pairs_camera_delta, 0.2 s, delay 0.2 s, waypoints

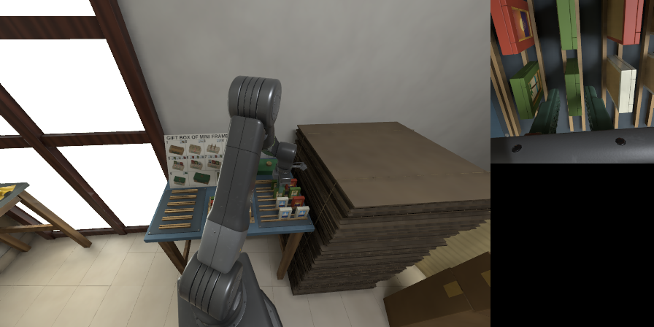R 176 124 831, 0 77 64, 8 63 -77, 29. Base. Camera 1530, 0 -77 -63

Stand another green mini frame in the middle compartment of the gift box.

position x=+0 y=+0 z=+0 rotation rx=-0.1 ry=+0.1 rz=-0.1 grip=-16
